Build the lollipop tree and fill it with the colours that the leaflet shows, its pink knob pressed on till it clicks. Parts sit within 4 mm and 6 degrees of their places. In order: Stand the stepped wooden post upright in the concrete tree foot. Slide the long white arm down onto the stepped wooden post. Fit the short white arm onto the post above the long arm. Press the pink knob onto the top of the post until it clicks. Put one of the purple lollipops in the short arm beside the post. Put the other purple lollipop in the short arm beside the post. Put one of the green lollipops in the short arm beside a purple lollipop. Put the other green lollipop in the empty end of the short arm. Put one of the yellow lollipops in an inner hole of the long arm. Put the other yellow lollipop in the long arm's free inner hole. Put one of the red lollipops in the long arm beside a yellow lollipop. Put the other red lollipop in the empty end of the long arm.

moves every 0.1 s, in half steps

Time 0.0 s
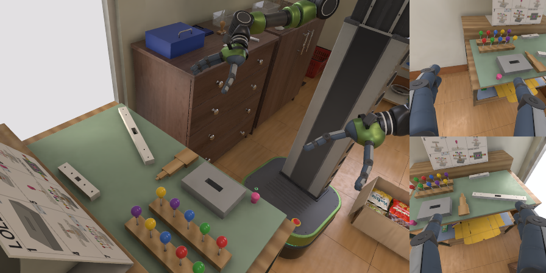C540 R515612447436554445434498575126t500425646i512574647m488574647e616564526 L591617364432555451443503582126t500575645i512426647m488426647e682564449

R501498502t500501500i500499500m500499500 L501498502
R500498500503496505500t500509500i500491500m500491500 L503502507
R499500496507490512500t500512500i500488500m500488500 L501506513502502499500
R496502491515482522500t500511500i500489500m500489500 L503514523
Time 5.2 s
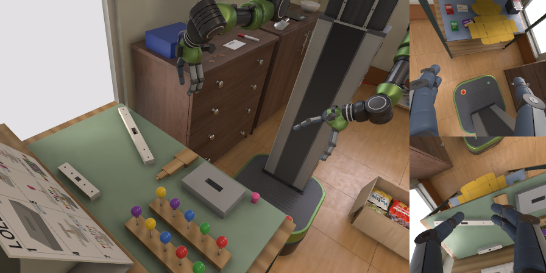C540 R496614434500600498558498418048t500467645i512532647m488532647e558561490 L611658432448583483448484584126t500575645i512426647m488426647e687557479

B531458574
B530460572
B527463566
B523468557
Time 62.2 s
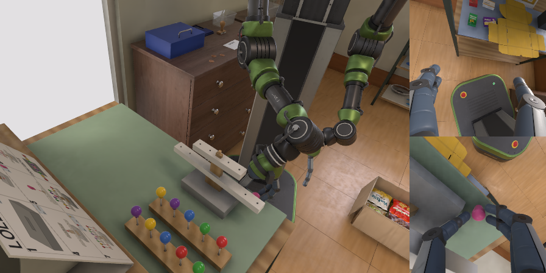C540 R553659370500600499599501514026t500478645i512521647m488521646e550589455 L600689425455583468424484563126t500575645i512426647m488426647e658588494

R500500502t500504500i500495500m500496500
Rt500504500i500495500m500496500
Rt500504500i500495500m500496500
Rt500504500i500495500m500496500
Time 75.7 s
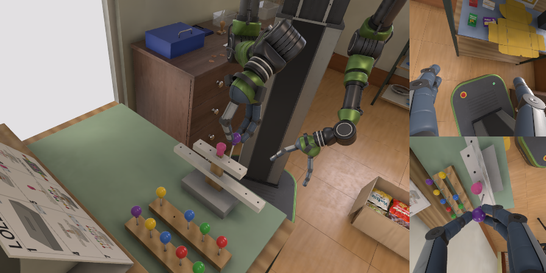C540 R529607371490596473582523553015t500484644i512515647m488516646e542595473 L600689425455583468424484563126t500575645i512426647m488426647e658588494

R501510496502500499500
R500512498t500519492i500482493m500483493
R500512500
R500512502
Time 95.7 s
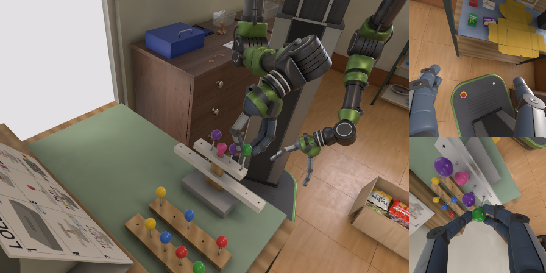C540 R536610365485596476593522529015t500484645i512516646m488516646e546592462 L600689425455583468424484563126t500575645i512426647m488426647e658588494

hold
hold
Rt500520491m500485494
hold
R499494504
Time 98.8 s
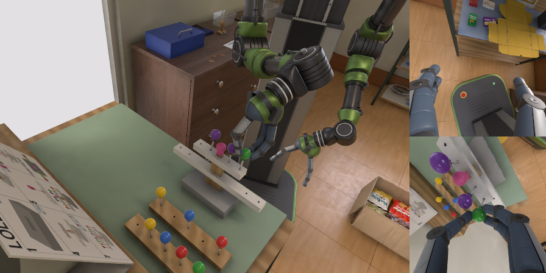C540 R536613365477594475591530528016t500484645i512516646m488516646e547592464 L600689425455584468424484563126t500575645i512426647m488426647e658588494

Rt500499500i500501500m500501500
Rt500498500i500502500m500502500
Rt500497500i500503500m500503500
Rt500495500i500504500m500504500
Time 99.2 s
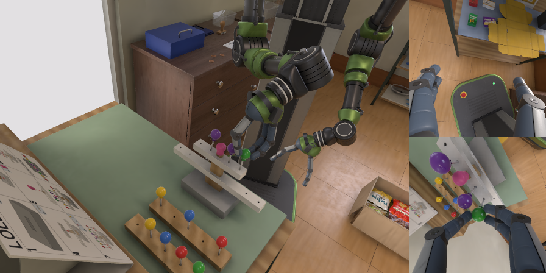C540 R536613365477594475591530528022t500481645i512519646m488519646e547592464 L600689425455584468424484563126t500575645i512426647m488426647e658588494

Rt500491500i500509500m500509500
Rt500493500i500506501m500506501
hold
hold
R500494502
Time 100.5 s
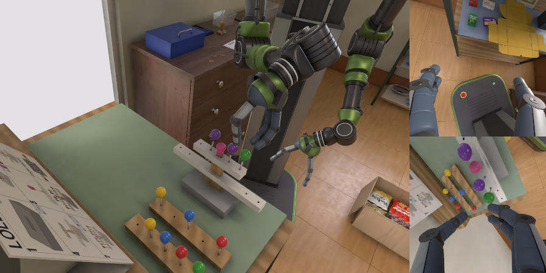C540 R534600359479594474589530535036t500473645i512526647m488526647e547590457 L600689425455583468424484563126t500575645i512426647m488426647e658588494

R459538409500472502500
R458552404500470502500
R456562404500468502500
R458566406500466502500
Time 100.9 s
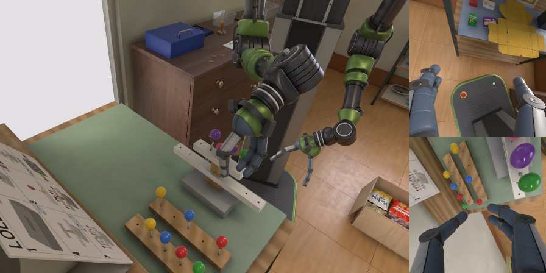C540 R526609342482594472581530551036t500473645i512526647m488526647e544587449 L600689425455584468424484563126t500575645i512426647m488426647e658588494

R458568406498466500500
R460570407498468500500
R460570407498468500500
R459570409498468501500
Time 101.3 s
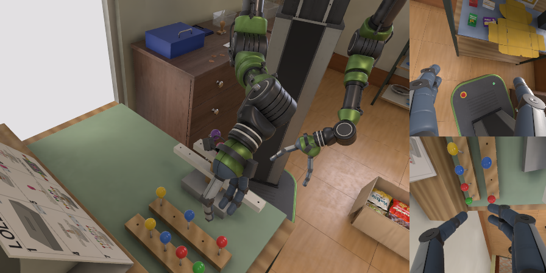C540 R518621325488594469569530566036t500473645i512526647m488526647e539582440 L600689425455584468424484563126t500575645i512426647m488426647e658588494

R462570415498468501500
R467570429498472501500
R479560450498478501500
R488548473500484500500
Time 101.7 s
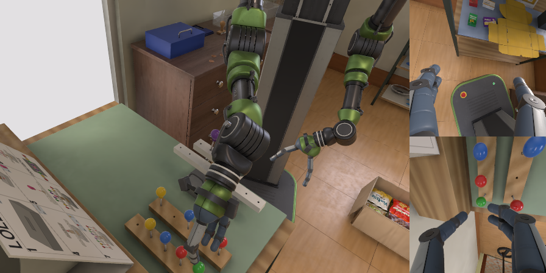C540 R512633312493594467556531577036t500473645i512526647m488526647e535574429 L600689425455584468424484563126t500575645i512426647m488426647e658588494

R496528491500490500500
hold
hold
hold
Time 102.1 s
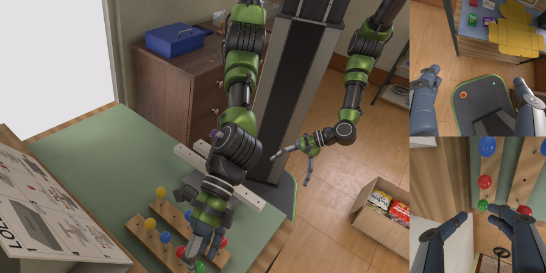C540 R511637310494594467553531579036t500473645i512526647m488526647e534572427 L600689425455583468424484563126t500575645i512426647m488426647e658588494

hold
R500510502
R500520502
R500532502
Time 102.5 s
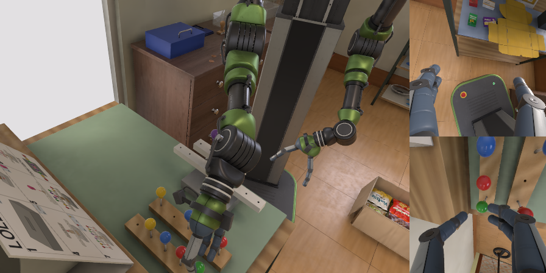C540 R511640310494594467553531579036t500473645i512526647m488526647e534571426 L600689425455584468424484563126t500575645i512426647m488426647e658588494

R500536502498500500500
R501532502
R501522502
R501510502
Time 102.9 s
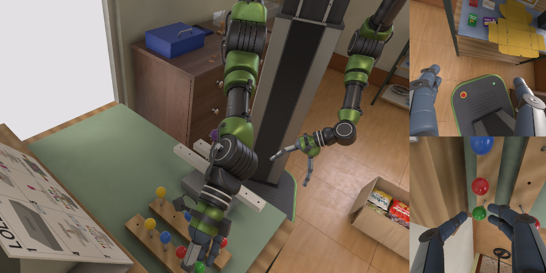C540 R512645310494594467553531579036t500473645i512526647m488526647e533570424 L600689425455584468424484563126t500575645i512426647m488426647e658588494

hold
hold
Rt500504500i500495500m500495500
Rt500505500i500494500
Rt500505500m500495500
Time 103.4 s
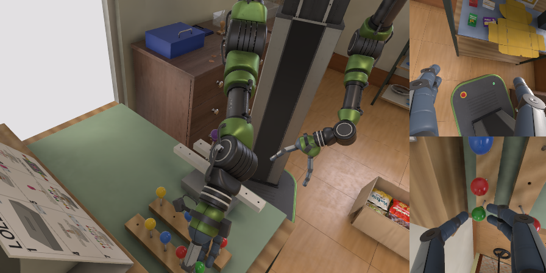C540 R512645310494594467553531579030t500476645i512523647m488523647e533569424 L600689425455584468424484563126t500575645i512426647m488426647e658588494

Rt500505500i500494500m500494500
Rt500505500i500494500m500495500
Rt500505500i500494500m500494500
Rt500505500i500494500m500494500
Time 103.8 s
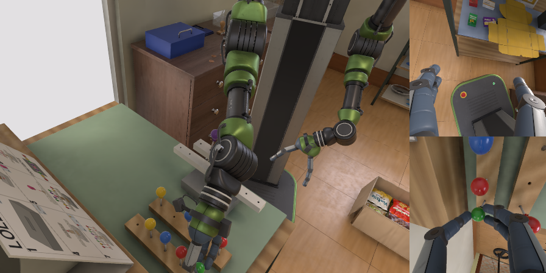C540 R512645310494594467553531579020t500480645i512517647m488518647e533569424 L600689425455584468424484563126t500575645i512426647m488426647e658588494

Rt500500499i500499500m500494500
Rt500508497i500494497m500494497
Rt500516493i500488495m500489495
R500496502t500520492i500486494m500488494
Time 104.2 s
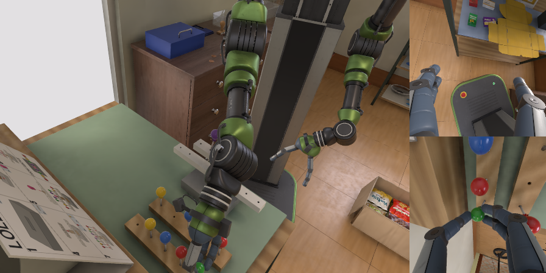C540 R512645310494594467553531579016t500482645i512515647m488515647e533569424 L600689425455584468424484563126t500575645i512426647m488426647e658588494

R500482502
R499464504i500486494m500487494
R499442514i500485494m500486494
R498426526500502498500t500518492
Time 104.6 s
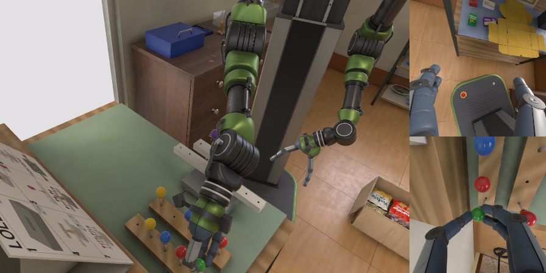C540 R511640311494594466553531579015t500483645i512515646m488515646e534572427 L600689425455584468424484563126t500575645i512426647m488426647e658588494

R497412549500504498500m500485494
R496406571t500520491i500484493
R496408589500504500500
R496412598498504500500
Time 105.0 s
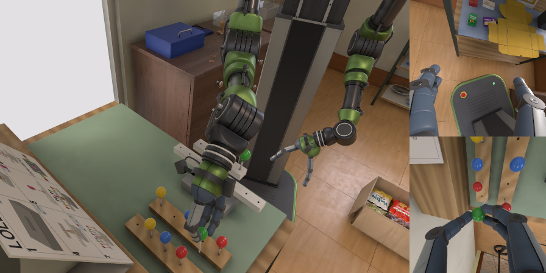C540 R511627319494594467555531578015t500483644i512515646m488515646e535582439 L600689425455584468424484563126t500575645i512426647m488426647e658588494

R495416601498506500500
R495418603500506498500
R493420603500506498500
R492422605
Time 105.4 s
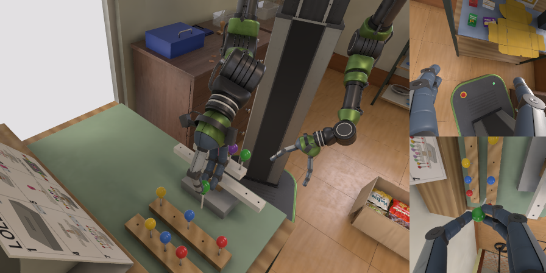C540 R511610339494594466558531575015t500483644i512515646m488515646e536589453 L600689425455583468424484563126t500575645i512426647m488426647e658588494

R494424607500504500500
R493426609500506500500
R493432611500506498500
R492438613500506498500
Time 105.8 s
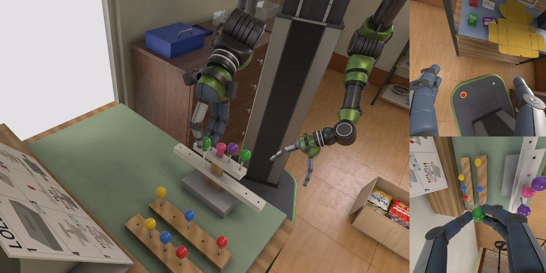C540 R510597358493593465560532574015t500483644i512515646m488515646e537593465 L600689425455583468424484563126t500575645i512426647m488426647e658588494

R493448618
R493460619500506500500
R495490612
R494520595500506498500
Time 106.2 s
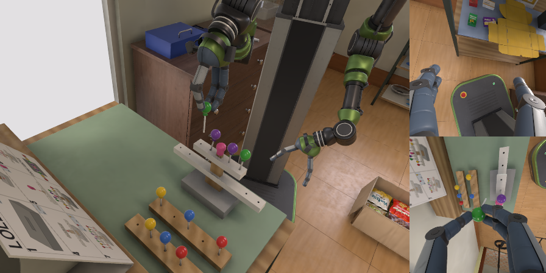C540 R509589379493593465562532572015t500483644i512515646m488515646e538595478 L600689425455584468424484563126t500575645i512426647m488426647e658588494

R497558567
R497582540500504498500
R498582518
R498564508
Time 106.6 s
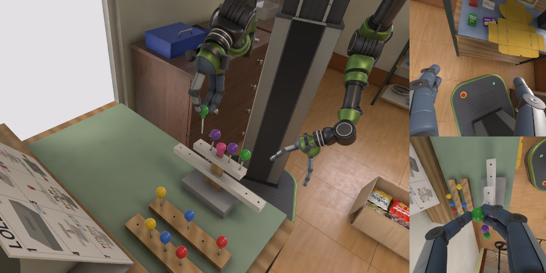C540 R509601388493594465564531570015t500483644i512515646m488515646e542596493 L600689425455583468424484563126t500575645i512426647m488426647e658588494

R500536502
hold
hold
hold
R502500500500500502500
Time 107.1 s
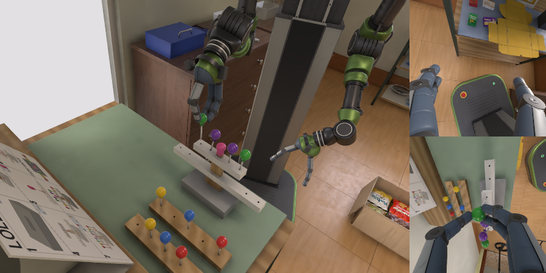C540 R509606388493594465564531570015t500483644i512515646m488515646e542596496 L600689425455584468424484563126t500575645i512426647m488426647e658588494

R504502499
R506506499501500504500
R504510499501500504500
R504512499
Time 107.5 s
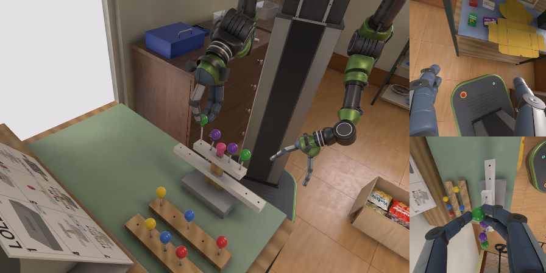C540 R510607388491593466563532570015t500483644i512515646m488515646e542596496 L600689425455584468424484563126t500575645i512426647m488426647e658588494

R502512500
R502512500
R500512500
R502512500
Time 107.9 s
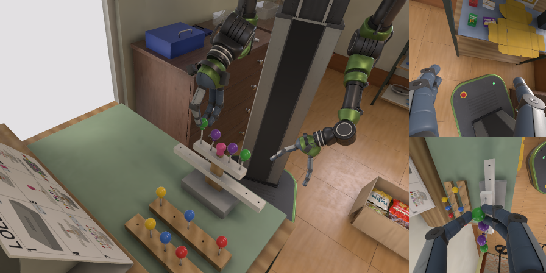C540 R510609388491593466563532571015t500483644i512515646m488515646e542596497 L600689425455584468424484563126t500575645i512426647m488426647e658588494

R500512500
R500512502
R500512502
R500510500
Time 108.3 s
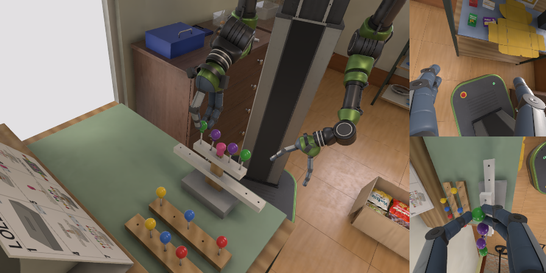C540 R510612388491594466563532571015t500483644i512515646m488515646e543596498 L600689425455584468424484563126t500575645i512426647m488426647e658588494

R500506500
hold
hold
Rt500516493i500486494m500486494
Rt500507498i500494498m500494498
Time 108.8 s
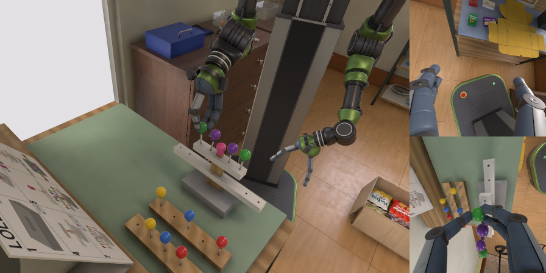C540 R510613387491593466563532571015t500483644i512515646m488515646e543596498 L600689425455583468424484563126t500575645i512426647m488426647e658588494

Rt500499500i500501500m500501500
Rt500498500i500502500m500502500
Rt500497500i500503500m500503500
Rt500497500i500504500m500504500
